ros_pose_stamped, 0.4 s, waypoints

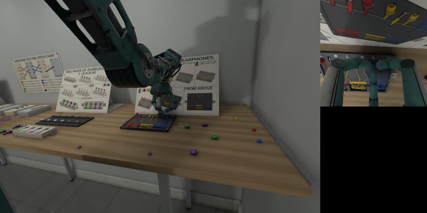R 339 436 28, 0 0 -100, 51 -86 0, 15, tips 0 -16 136, 14 8 136, -14 8 136. Base. Camera 195 -172 255, 20 93 -30, 97 -24 -10
pose: {position: {x: 0.3386, y: 0.4356, z: 0.0278}, orientation: {x: -0.965, y: -0.264, z: -0.002, w: 0.002}}
gripper: {position: 0.0154}
thumb: {thumb_x: 0.0000, thumb_y: -0.0163, thumb_z: 0.1358}
index: {index_x: 0.0139, index_y: 0.0080, index_z: 0.1363}
middle: {middle_x: -0.0135, middle_y: 0.0078, middle_z: 0.1359}
base: {forward: 0.0000, left: 0.0000, turn_left: 0.000}

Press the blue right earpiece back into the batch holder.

pose: {position: {x: 0.3387, y: 0.4338, z: 0.0306}, orientation: {x: -0.965, y: -0.264, z: -0.001, w: 0.001}}
gripper: {position: 0.0157}
thumb: {thumb_x: 0.0000, thumb_y: -0.0165, thumb_z: 0.1358}
index: {index_x: 0.0135, index_y: 0.0081, index_z: 0.1362}
middle: {middle_x: -0.0135, middle_y: 0.0081, middle_z: 0.1358}
